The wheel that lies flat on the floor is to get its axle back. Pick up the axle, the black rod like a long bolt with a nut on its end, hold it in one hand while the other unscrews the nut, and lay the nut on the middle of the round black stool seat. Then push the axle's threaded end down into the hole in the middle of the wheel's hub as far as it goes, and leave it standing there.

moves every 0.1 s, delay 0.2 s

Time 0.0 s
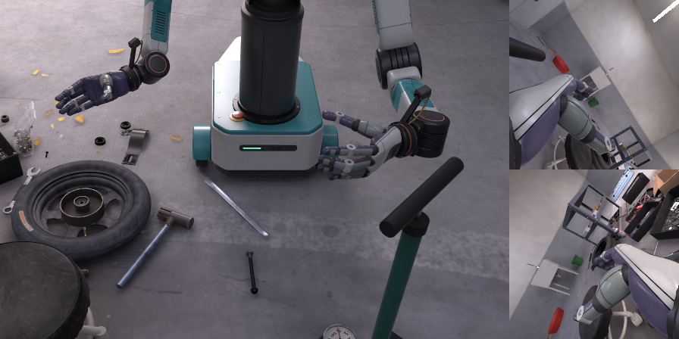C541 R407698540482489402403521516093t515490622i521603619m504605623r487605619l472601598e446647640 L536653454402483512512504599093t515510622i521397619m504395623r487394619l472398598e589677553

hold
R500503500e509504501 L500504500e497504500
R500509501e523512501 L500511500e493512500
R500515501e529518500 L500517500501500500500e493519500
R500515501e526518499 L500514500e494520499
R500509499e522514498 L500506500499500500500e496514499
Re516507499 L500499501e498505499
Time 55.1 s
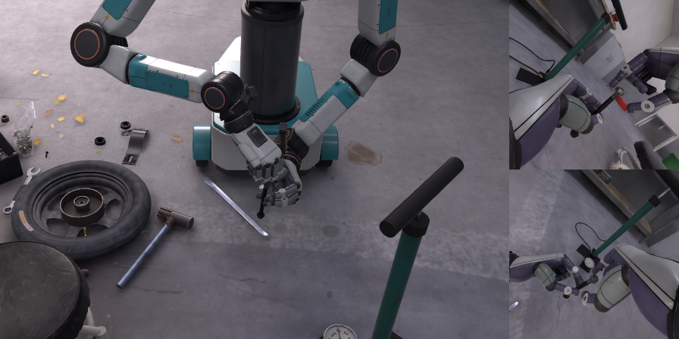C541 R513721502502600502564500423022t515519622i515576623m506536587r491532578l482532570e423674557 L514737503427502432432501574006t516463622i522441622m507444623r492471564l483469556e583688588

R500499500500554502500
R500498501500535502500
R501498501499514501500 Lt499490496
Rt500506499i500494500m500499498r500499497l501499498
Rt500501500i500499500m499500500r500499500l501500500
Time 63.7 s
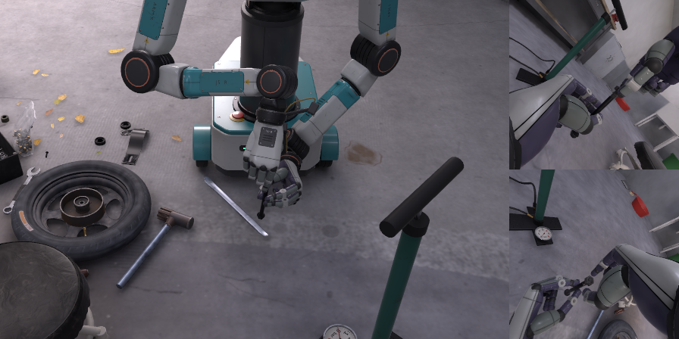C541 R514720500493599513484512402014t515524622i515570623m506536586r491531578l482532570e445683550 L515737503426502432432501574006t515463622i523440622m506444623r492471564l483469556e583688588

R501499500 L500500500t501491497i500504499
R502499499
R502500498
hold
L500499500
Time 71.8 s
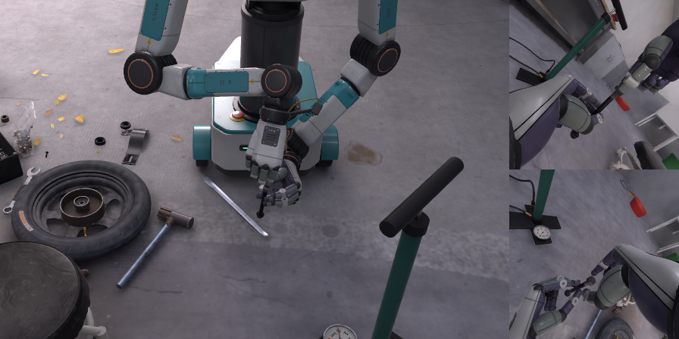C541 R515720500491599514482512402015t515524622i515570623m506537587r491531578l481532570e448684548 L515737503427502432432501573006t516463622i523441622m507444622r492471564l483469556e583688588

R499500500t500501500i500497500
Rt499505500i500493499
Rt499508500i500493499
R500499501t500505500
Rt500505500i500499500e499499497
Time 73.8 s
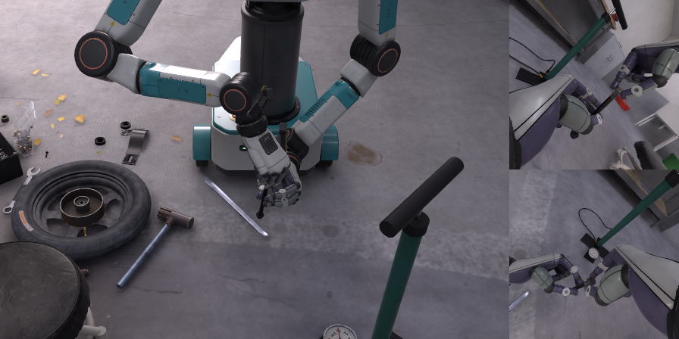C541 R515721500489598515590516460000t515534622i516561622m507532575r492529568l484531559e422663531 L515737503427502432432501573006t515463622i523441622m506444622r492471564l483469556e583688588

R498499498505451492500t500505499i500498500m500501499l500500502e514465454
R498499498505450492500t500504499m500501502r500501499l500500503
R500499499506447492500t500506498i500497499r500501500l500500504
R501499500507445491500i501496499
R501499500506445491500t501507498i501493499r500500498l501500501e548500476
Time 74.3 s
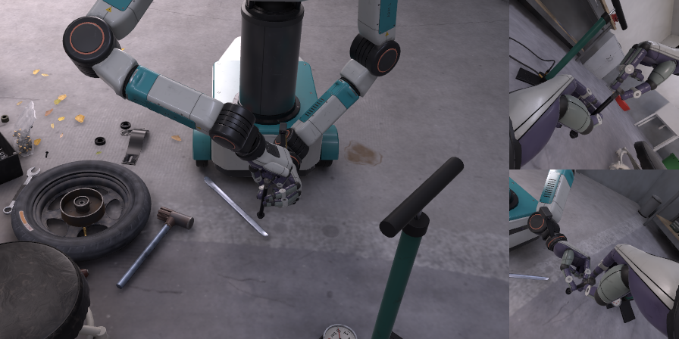C541 R514721499490598514586501551000t515534622i516562622m507533574r492529567l483531559e431650511 L514737503426502432432501574006t515463622i523441622m506444622r492471564l483469556e582688588

R501499501506445492500t501510497i501489498m500500498r500500496l501500499
R501499500506444492500m500500497l501500498 L501499500
R501499500505444492500t501511496i502488497m500500497r500500496e550495484
R501499500505445492500t501510497i501491498m500500497
R501499500505445492500t501508498i501493499
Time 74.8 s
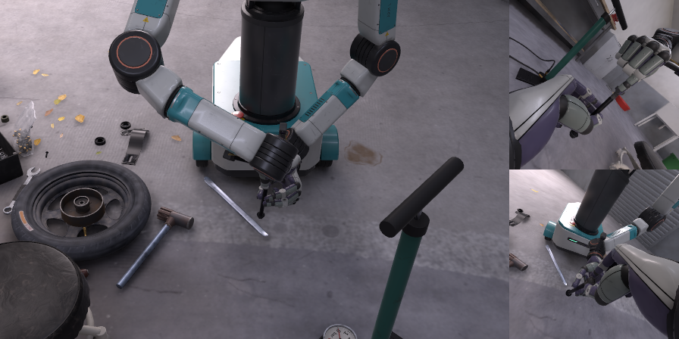C541 R515721499491598515510485598000t515534622i516561622m507533573r492529566l483531558e456650500 L515737503427502432432501574006t515463622i523441622m506444622r492471564l483469556e583688588

R501499500505444492500t501507498i501494499m500500499e536483488
R500499500504453494500t500505498i500496499m500500501r500500499
R500498500502474498500t500501500i500499500m500500501r500500499e515489494
R500499501501492500500t500500499i500501500r499500500
R500499500t500499500r499500500
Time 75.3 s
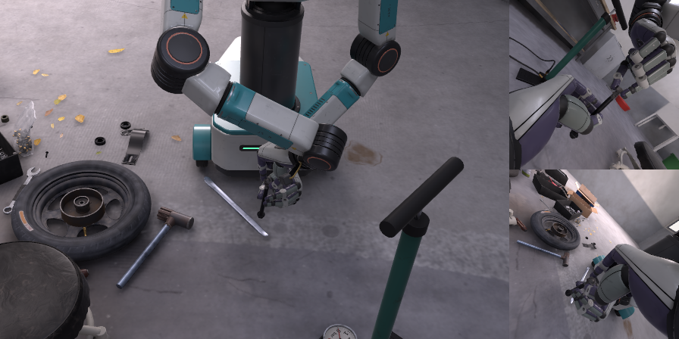C541 R515720499491598515426483565000t515533622i516562622m507533571r492529565l483531557e472644495 L515737503427502432432501573006t515463622i523441622m506444622r492471564l483469556e583688588

Ri500501500r500500499
R500500500t500499500i500501500r500500499 L500500500
Rt500496500i499504501
R501499500t500493500i499507501m500500505r500500503l500499504 L501499500
Rm500501505r499501506l500501509
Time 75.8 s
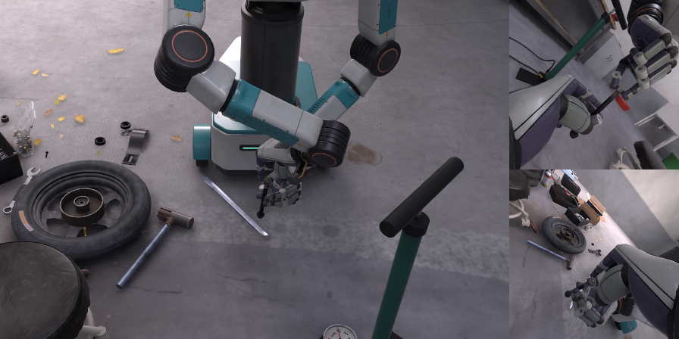C541 R515720500490598515424483563002t515532622i516564622m507533572r492529565l483531557e472643496 L514737503427502432432501574006t515463622i523441622m506444622r492471564l483469556e582688588

R500499500m500500508l500501506 L500499500
Rm499503509r500501503l500501504
Rr500501503l500500502
Rm500503505r500501503l500501502
Rm500501503r500501503l500501502
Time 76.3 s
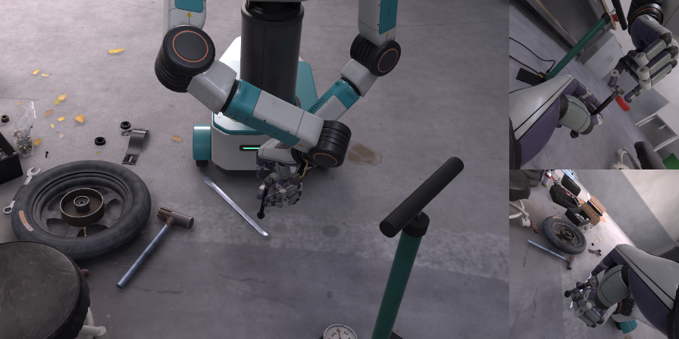C541 R515720499490598515424483563012t515525622i515570623m506534582r492530572l482531564e472643495 L515737503427502432432501573006t515463622i523441622m506444622r492471564l483469556e583688588

Rr500501503l500501502
Rr500500503l500501505
R500500501499509501500t500499500i500501500m500500501
R500500501497530504500t500495500i500505500
R499500500495547507500t500494500i500506500e476507504
R499499500495554508500
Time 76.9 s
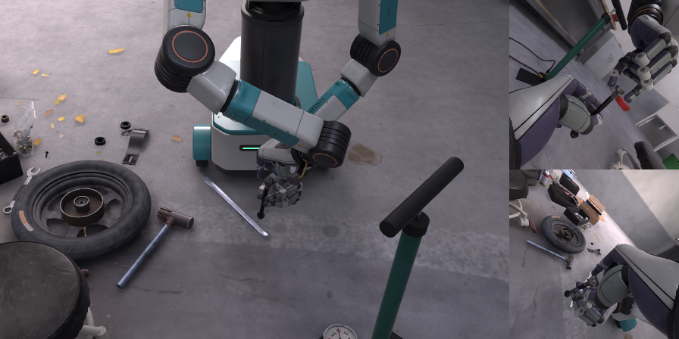C541 R515720500491598515439482577016t515524622i515572623m506536587r492531578l482532570e469645496 L515737503427502432432501574006t515463622i523441622m506444622r492471564l483469556e583688588

R500499500495555508500
R500500500495555508500e455503510
R500499500495555508500
R500499500494555508500
R500500500494554508500e450498519
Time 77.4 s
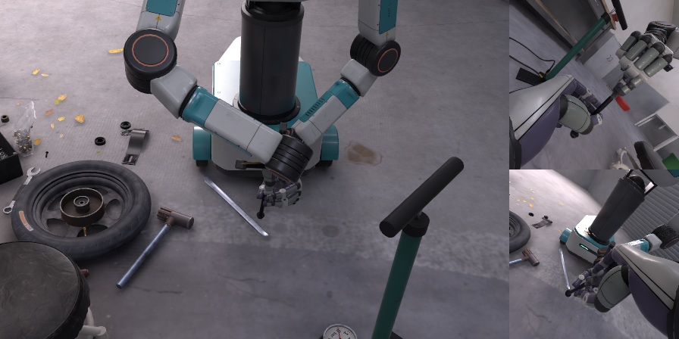C541 R515720499490598515527488596022t515519622i515576623m506536587r492531579l482532570e448647501 L515737503427502432432501574006t515463622i523441622m506444622r492471564l483469556e583688588

R500499500494554507500
R499499501495553507500
R500499501495550506500e465500523
R501499502495547506500e473515531
R502498502495546506500e482532542
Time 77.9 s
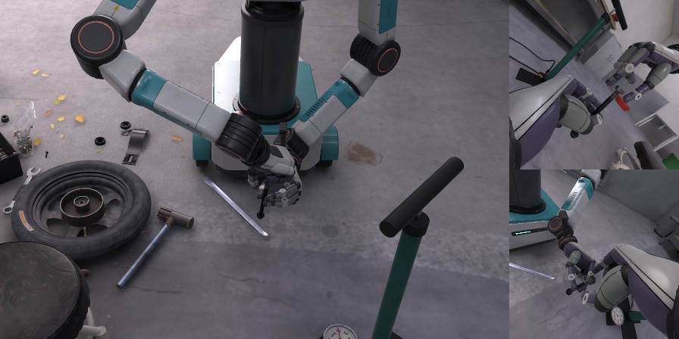C541 R515721499490598516598507520022t515519622i515576623m506536587r492531579l482532570e425646512 L515737503427502432432501574006t515463622i523441622m506444622r492471564l483469556e583688588

R501499501495547507500e492543550
R500499500494550508500e503543548
R500500499493553509500
R500499499493554509500
R501499500493554509500t500502500i500497500
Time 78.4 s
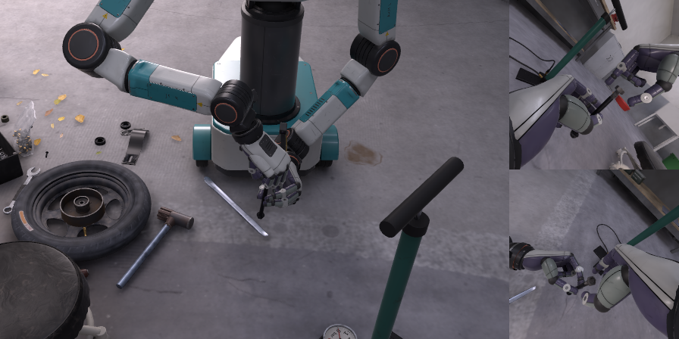C541 R515720500490598517580518442022t515519622i515576623m506536587r492531579l482532570e424666535 L515737503427502432432501574006t515463622i523441622m506444622r492471564l483469556e583688588

R501499500493555509500t500505500i500494500
R501499500493555509500t500505500e553531518 Lt500491497i499504499m500505499
R500498501495541507500
R501498501498519504500
hold
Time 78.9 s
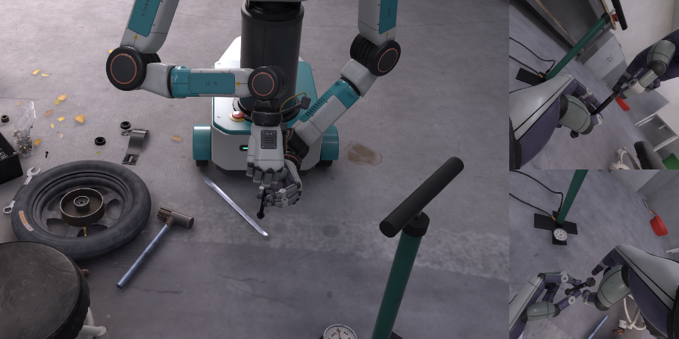C541 R515720499492598515486514402015t515524622i515570623m506536587r492531579l482532570e445682546 L515737503427502432432501574006t515463622i522441622m506443623r492471564l483469556e583688588

hold
hold
hold
R499500500
R498500501
hold
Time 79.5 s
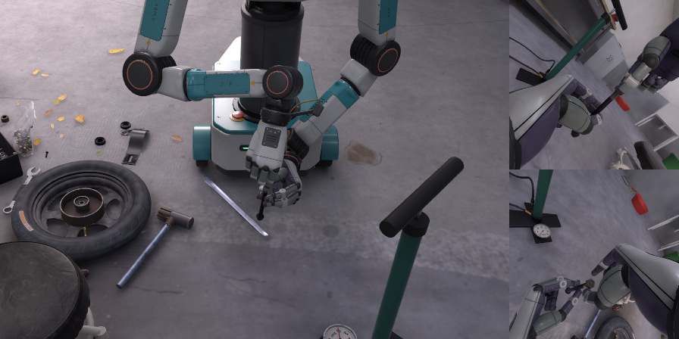C541 R515720499491598516482514403014t515524622i515570623m506536587r492531579l482532570e447682546 L515737503427502432432501574006t514463622i522441622m506443624r492471564l483469556e583688588

Lt501490497m500506497
hold
hold
R501499502497503501500
R501499503495507501500
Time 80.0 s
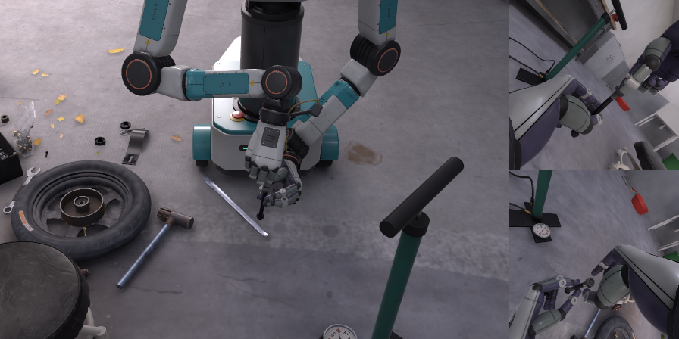C541 R514720500491598516482514403014t515524622i515570623m506536587r492531579l482532570e446682546 L515737503427502432432501573006t514463622i522441622m507443623r492471564l483469556e583688588

R501500503494508501500
R501500502494507501500
R501499502496504501500
hold
hold
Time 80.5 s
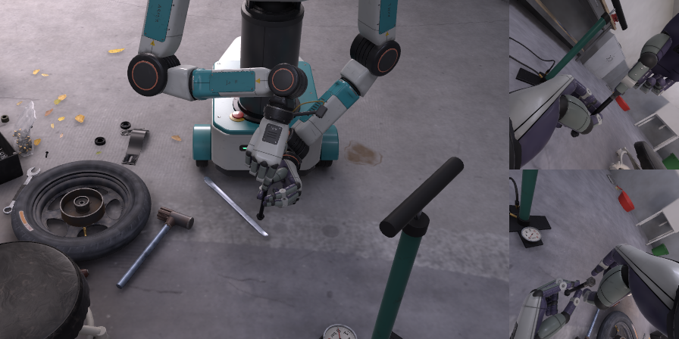C541 R515720501490599507471504404014t515524622i515570623m506536587r492531579l482532570e450684549 L515737503427502432432501574006t514463622i522441622m507443623r492471564l483469556e583688588

Ri500495500
Rt500504500i501492499
Rt500507500
Rt500507500
Ri500501500
Rt500504500i500501500
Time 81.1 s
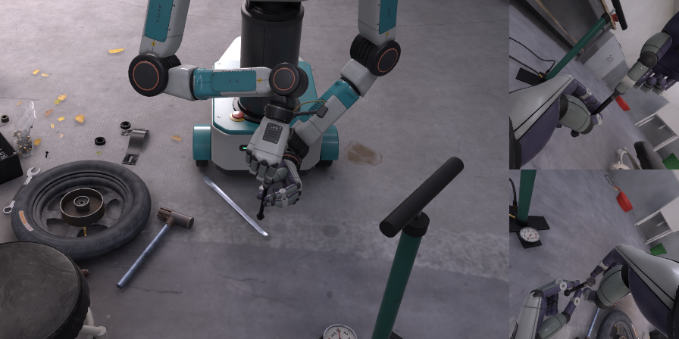C541 R515720501490599507471504405006t515529622i516563622m506536587r492531579l482532570e450684549 L515737503427502432432501574006t514463622i522441622m507443623r492471564l483469556e583688588

Ri500501500
Ri500501500
hold
Rt501504498i500502500m500500499r500500499
Rt501508497i500497499m500499496r500499496l501499498
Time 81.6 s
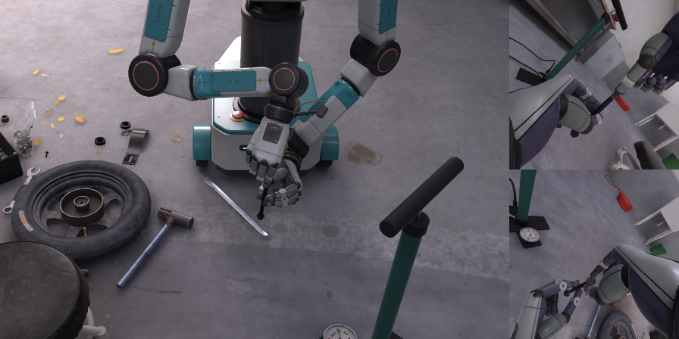C541 R515720501490599507471504404002t515533622i516565622m506536587r492531579l482532570e450684549 L515737503427502432432501574006t514463622i522441622m507444623r492471564l483469556e583688588

Rt501511496i501492499m500498496l501499496 Lt502490497m499507497
R500500500501497500500m500498496r500499496l502499496
R500500500503478498500m500498496r500499496l502499496e475490491
R500500500504456496500t501509497i501490498m500498496r500499496l501499496
R500499500505446496500t501510497i501489498m500499496r500499496l501499496
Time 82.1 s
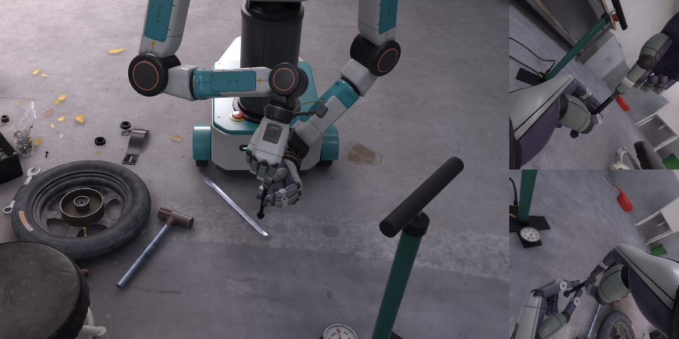C541 R515720501490599508484506401000t515537621i516565623m506534582r492530574l483531565e445682547 L515737503427502432432501574006t515463622i522441622m506444623r492471564l483469556e583688588

R500499501506445496500m500499496r500499496l501499496e451464475
R500499501506445495500m501499496r500499496l501500497
R499499501507445495500t501511496m501499496r500499496
R499500500506447495500i501492498m500499496r500499496l500501499
R499499500506450495500t501510497i501493499m500500496r500500496l500501499 Lt501489496i500503500m500506497
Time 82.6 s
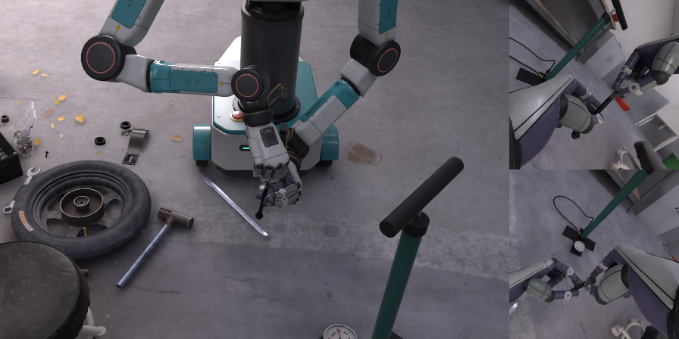C541 R515720501489599507569513429000t515536621i516563622m507532576r492529569l484530560e422664534 L515737503427502432432501573006t515463623i522441622m506444623r492471564l483469556e583688588

R500499500506453495500l500501499e500466461
R500499499506454495500t501510497i502489498m500500497r500500497l500501499e510462454
R499499499505454496500m500500498r500500497e519469459
R499499499505453496500i501491498
R500500500506451496500t500509497i500493499
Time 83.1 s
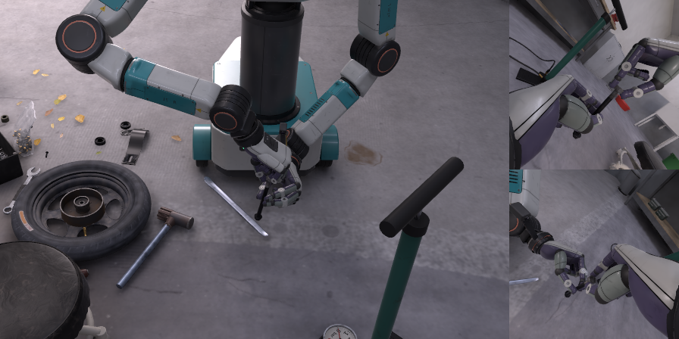C541 R515720501490599507597509521000t515536622i516563622m507532570r492528565l483531557e423646513 L515737503427502432432501573006t515464623i523441622m506444623r492471564l483469556e583688588

R501500500506449496500t500508497i500495499r499501498
R501499500506446496500t500507497i500496499m500501501r499501499l500500501
R500500500506445496500t501506498i501496499m500501502l501500502e551498478
R500500500506445497500t501507498m500500503r500501500l501500503
R500499500505444497500t501509497i501493498m500500501l501500502
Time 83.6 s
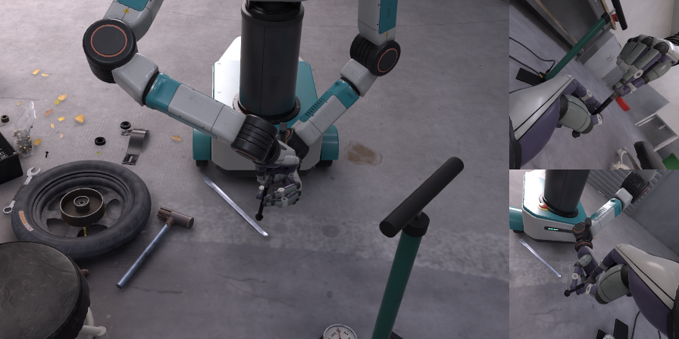C541 R515720501491599508547498588000t515536622i515564622m507533571r492529565l483531557e445646501 L514737503427502432432501573006t515464623i523442622m506444623r492471564l483469556e583688588

R501500500505444497500i501492498m500500499r500500498l500500501e547495488
R501500500505445497500t501510496i501490498
R500499499505448497500t500508498i501492499r500500498l501500500
R500499499503467498500t500502499i500497499m500500501r500501500l501500500
Rt500499500i501500500r500500501
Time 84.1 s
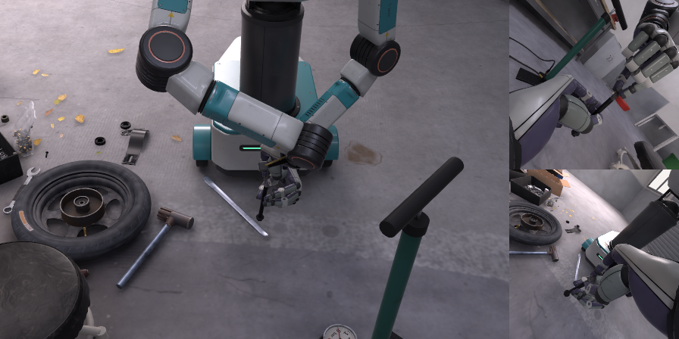C541 R515720501491599508448488585000t515537621i515565623m507533571r492529565l483531558e467643496 L515737503427502432432501573006t514464622i523442622m506444623r492471564l483469556e583688588

Ri500501500
Rt500499500i500502500
hold
Rt500497500i500503500 Lt502488495i500501499
Rt500493500i500506500m500501503r500500503l500500503
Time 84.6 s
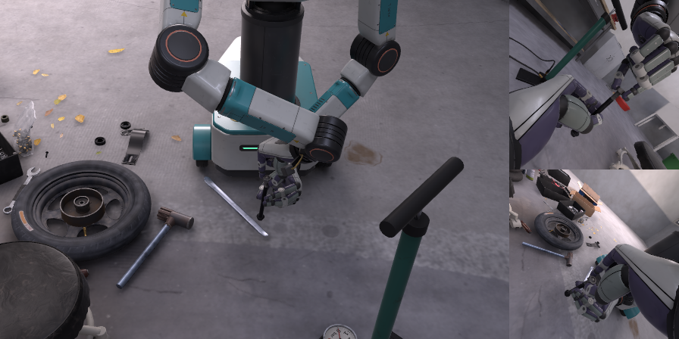C541 R515720501490599508433487573000t515535622i516566623m507533572r492529566l483531558e469643495 L515737503427502432432501573006t514464622i523442622m506444623r492471564l483469556e583688588

Rt500491500r499501505l499500505
Rm499500507r499501506l500499507
Rm499501506r499502505l500501507 Lt501490496i500503499
Ri499499500m500501504r500501503l500502505
R500499501499503500500t500496500i499502500m500501503r500501503l500502504
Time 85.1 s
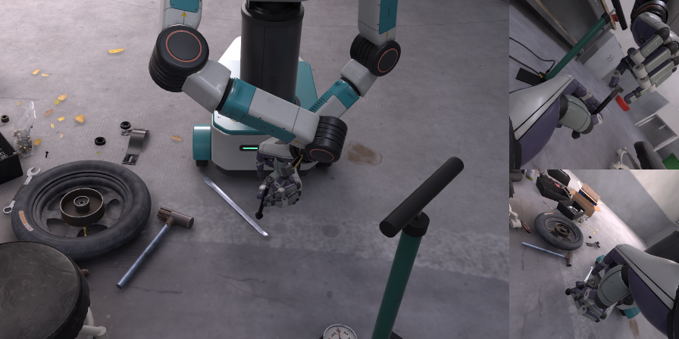C541 R515720501490599508433487573012t515526622i516572623m506534579r492530573l483531565e469643495 L515737503427502432432501573006t515463622i523440622m506444623r492471564l483469556e583688588

R500499501497523502500t500494500i500504500m500501503r500500502e488500501
R500500500496544503500i500504500m500501503r500500502l500500502
R499500499495553504500m500501503r500500502l500500502
R499500500495555504500m500501503e456505508
R500499500494556504500l500500502
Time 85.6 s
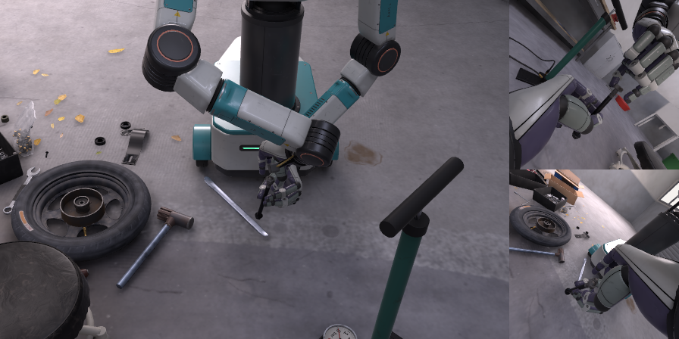C541 R515720501490599508481491598021t515520622i515576623m507535584r492531577l482532569e459645497 L515737503427502432432501574006t515463622i523440622m506444623r492471564l483469556e583688588

R500499500494556504500m500501502
R500499500494555503500e450500519
R500499500494555503500
R499499500495553503500
R499499501495551503500
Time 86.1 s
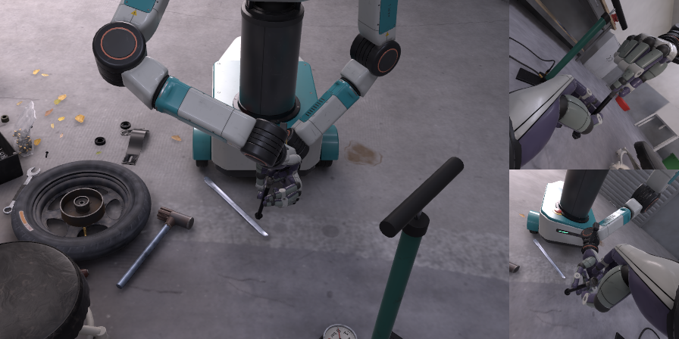C541 R515720500489599507567502574022t515519622i515576623m507536586r492531578l482532570e434646506 L515737503427502432432501573006t515463622i523440622m506444623r492471564l483469556e583688588

R501499501495550503500e469515534
R502499502494550502500e477535548
R500500501494551503500e487543554
R499499499494551504500
R499499499494552504500
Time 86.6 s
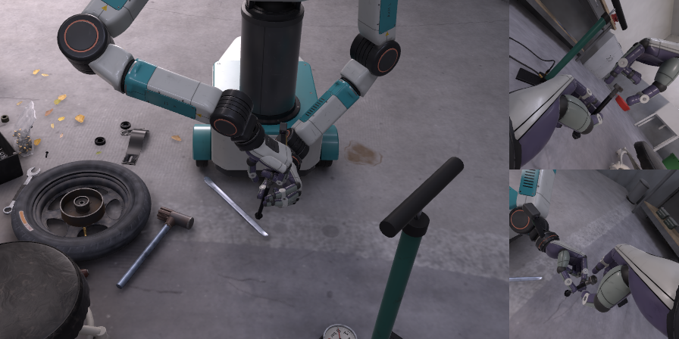C541 R515720501490599508599511487022t515519622i515576623m507536586r492531578l482532570e420657526 L514737503426502432432501574006t515463622i523440622m506444623r492471564l483469556e583688588

R501499500493553504500
R501499500493555505500
R501499499493556505500
R500499500493556505500t500503500i500498500
R500499500493556505500t500505500i500496500e558530523
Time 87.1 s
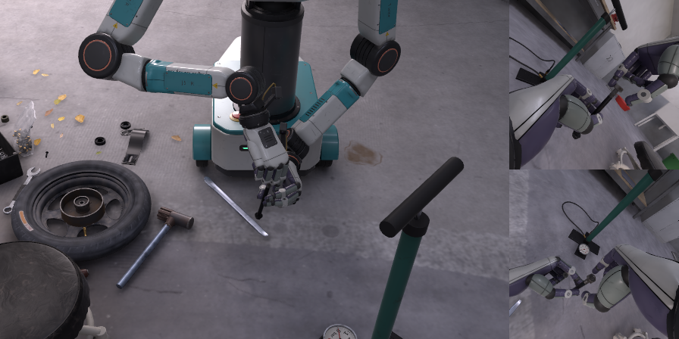C541 R515720501491599509532511406022t515519622i515576623m507536586r492531578l482532570e432677545 L515737503427502432432501574006t515463622i523440622m506444623r492471564l483469556e583688588

R501498501495545505500
R501498501497523503500t501500500i500500501
Rt500504499i500496500m500499499r500499498l501500499
R500500500499501501500t500499500i500499500m499500500r500500499l500500501
Rt500501501i500498500
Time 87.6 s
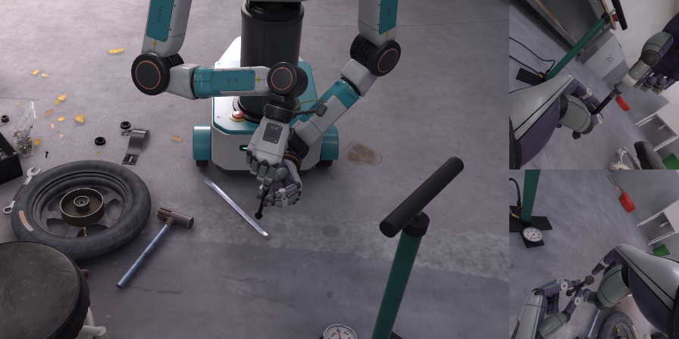C541 R515720501491599508470505405017t515523622i515573623m507536586r492531578l482532570e451686552 L515737503427502432432501574006t515463622i523440622m506444623r492471564l483469556e583688588

Rt500500501m500500501 Lt500491497
R500499500501493500500
R500499500503478498500
R500499500503467497500e462485487
R500499500503462497500
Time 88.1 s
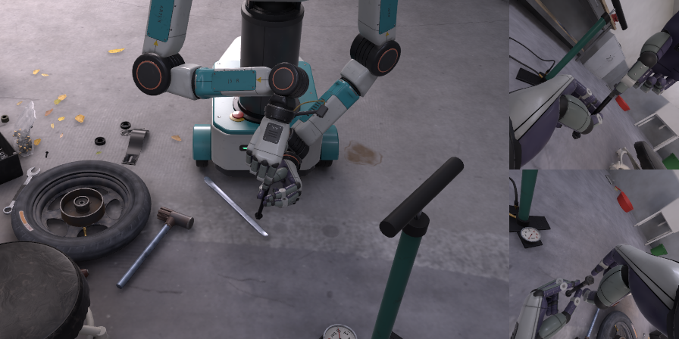C541 R515720501490599508478506403014t515525622i515571623m506536587r492532578l482532571e447684551 L515737503427502432432501574006t515463622i523440622m506444623r492471564l483469556e583688588

R500500500504462497500
R499499501505462497500
R501499500504469498500
R504499498504484502500e496490482
R504499498504495505500
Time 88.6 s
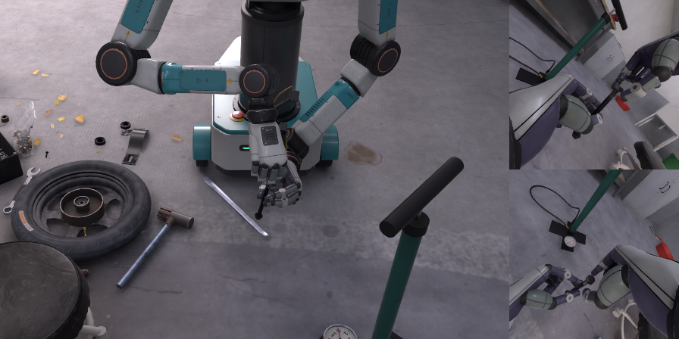C541 R515720501489599508549512414014t515525622i515571623m506536587r492532578l482532571e429674543 L515737503427502432432501573006t515463622i523440622m506444623r492471564l483469556e583688588

hold
hold
hold
R501499500
Rt500504499i500494499
Rt500506500i501492499
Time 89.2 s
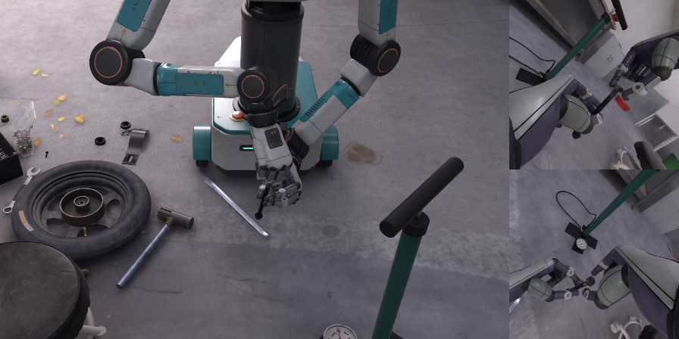C541 R516720500484598511552518417013t515525622i515570623m506536587r492532578l482532571e431673539 L515737503427502432432501574006t515463622i523440622m506444623r492471564l483469556e583688588

Ri501494500
Rt500504500i500499500
Rt500505500i499500500
Rt500505500i500497500
Rt500505500i501495499
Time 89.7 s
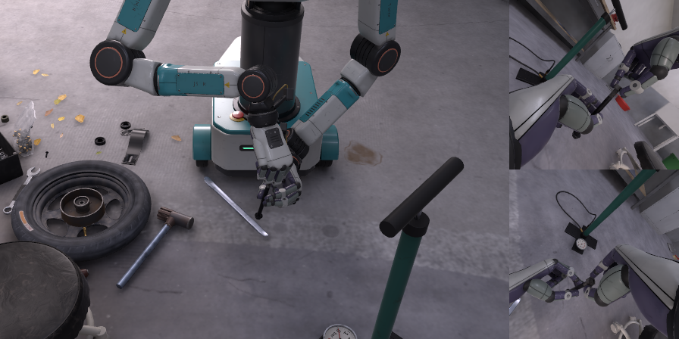C541 R516720500484598511552518417002t515533622i515564622m506536587r492532578l482532571e431673539 L515737503427502432432501574006t515463622i523440622m506444623r492471564l483469556e583688588

Rt500501500i500499500
Rt501507497i501494499m500500499r500499499l501500499
Rt501514494i502487497m500498496r500499496l501500497
Rt502518492i503481495l502499496
Rm500498496r500499496l502499496
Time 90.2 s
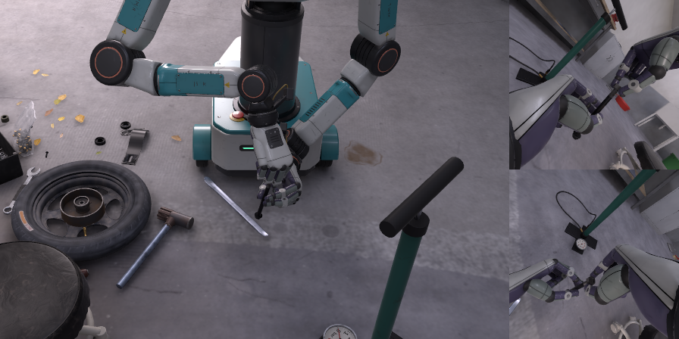C541 R516720500484598511552518417000t515534622i516562622m506536586r492531577l482532569e431673539 L515737503427502432432501573006t515463622i523440622m506444623r492471564l483469556e583688588

R499499501499497498500t502520492m500498496r500499496l502500496
R496499502499491495500m500498496r500499496l501499496
R494499503498486492500m500499496r500499496l501499496
R494499503497485491500m500499496r500499496l501499496
R494499503497484491500m500499496r500499496
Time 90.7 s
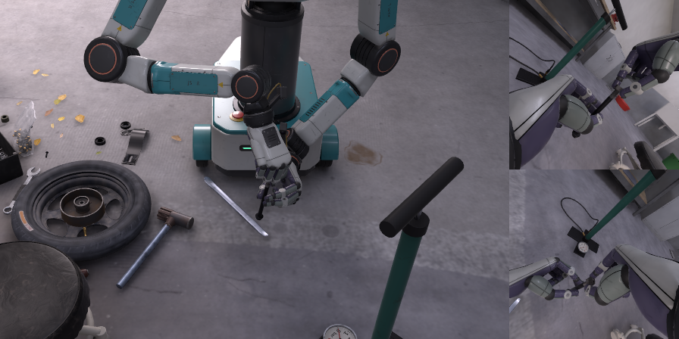C541 R515720501491599506565510425000t515534622i516560622m506532578r492529571l483530562e425670540 L515737503427502432432501574006t515463622i523441622m506444623r492471564l483469556e583688588

R494499503497484491500m500499496r500499496l501500498
R495499503498478492500m500499496r500499496
R498500502499466496500
R499500500499458498500t503520492m500500497r500500497l500501499
R499499499500456499500 Lt502489496i500501500
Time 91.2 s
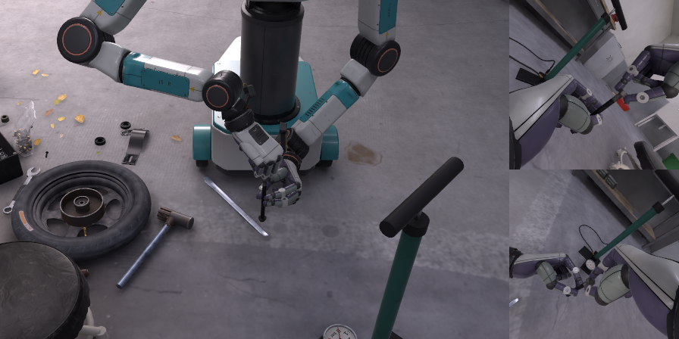C541 R513720502501600501590499456000t515534622i516560622m507531573r492528567l484530558e414659537 L515737503427502432432501573006t514464622i523442622m507443623r492471564l483469556e583688588

R499499499500457499500e509468456
R500499499500457499500m500501498r499501498l500501500
R499499499499456500500
R500499501500454500500
R500499501500459500500
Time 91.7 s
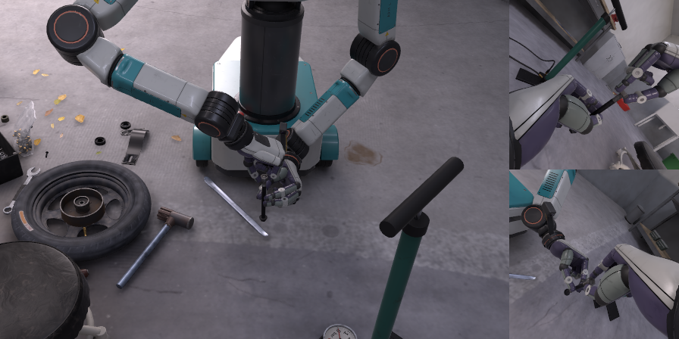C541 R513720502502600500594498535000t515534622i516560622m507532570r492529565l483531557e419646517 L514737503427502432432501573006t514463622i523442622m507443623r492471564l483469556e583688588

R501499500500477500500 Lt503489496
R500499500500492500500
hold
hold
R500500501500479500500
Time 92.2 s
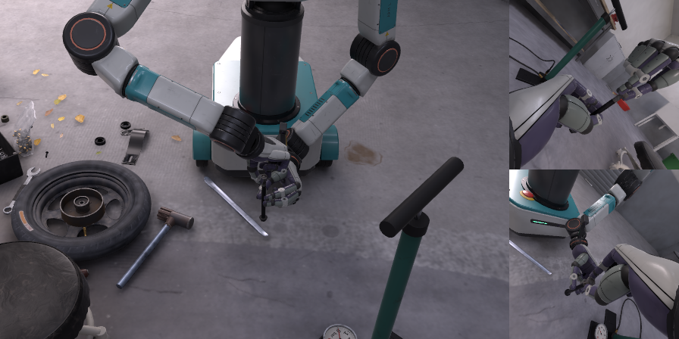C541 R513720502502600501573498568000t515534622i516560622m507532570r492529565l483531557e426646511 L514737503427502432432501574006t514464622i523442622m507443623r492471564l483469556e583688588

R500500501499458500500e534497477
R501499500499450500500
R500499500499449500500
R500499500499449500500
R500499500499449500500e540491483
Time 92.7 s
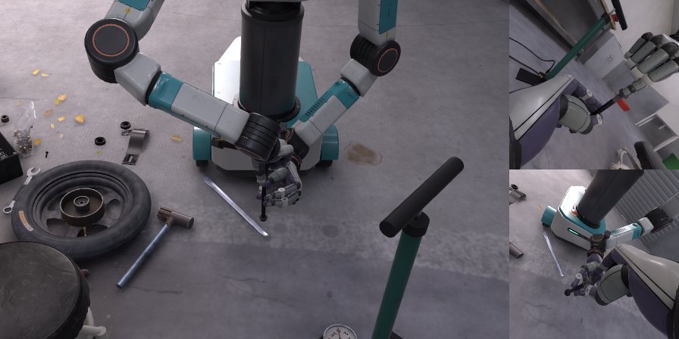C541 R513720502503600501513499599000t515534622i516560622m507532570r492529565l483531557e442645502 L515737503427502432432501573006t514464622i523442622m507443623r492471564l483469556e583688588

R500499500498449500500 Lt504489496
R500499500498449500500
R500500500499450500500e530490490
R501499500499453500500t503516495i502489497
R500499500499471500500t501505498i501496499
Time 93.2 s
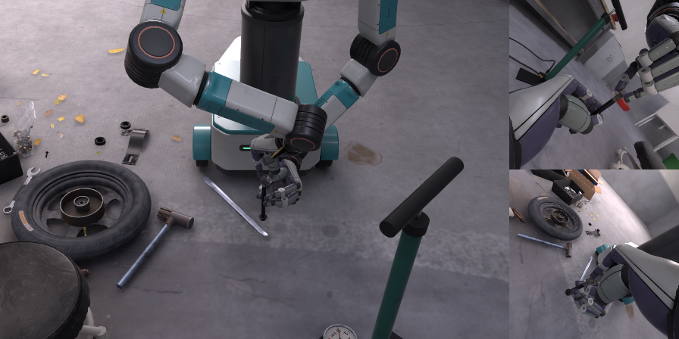C541 R513720502503600501421501561000t516533622i516560622m507532570r492529565l483531557e461640495 L514737503427502432432501573006t515463622i523442622m507443623r492471564l483469556e583688588

R500499501499490500500t499500500i500501500r500500499
Rt499500500r500499500
Rt499500500i499501500r499500500
Rt500500499r500501500
Rt500498499i499503500r500501500
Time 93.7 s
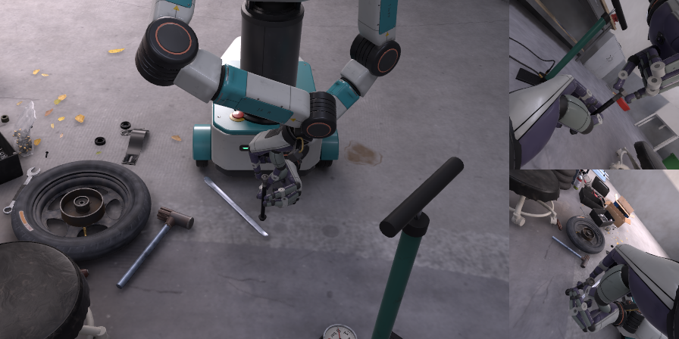C541 R513719502502600501411502546001t515531623i516561622m507532570r491529565l483531557e464639493 L515737503427502432432501574006t515463622i523442622m507443623r492471564l483469556e583688588

Rt500494499i499507501m500500504r500500503l500500504
Rt500491499i499509501m500501507r500499506
Rt500492499m500502512r500500506l500500508
Rt500497500r500500505l500499507
Rt500501501m500502506r500501504l500500506
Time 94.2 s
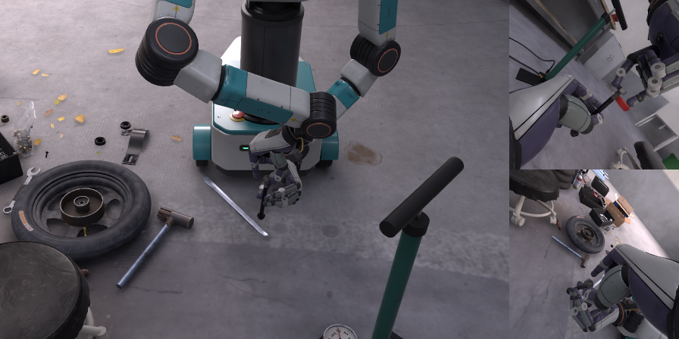C541 R513719502502600501411502546015t515522621i515570623m507533577r492529571l483531562e464639493 L515737503427502432432501573006t516463622i523441622m507444623r492471564l483469556e583688588

R500500500500504500500t500501501i500501500m500501503r500501503l500501504 Lt501490496
R500500500501523501500t500497500i500505500m500501503r500501502
R500500500501544501500i500505500m500501503r500501502l500501502e480509507
R499499500501554500500m500501503l500501502
R500499500501555500500r499501501l500501502
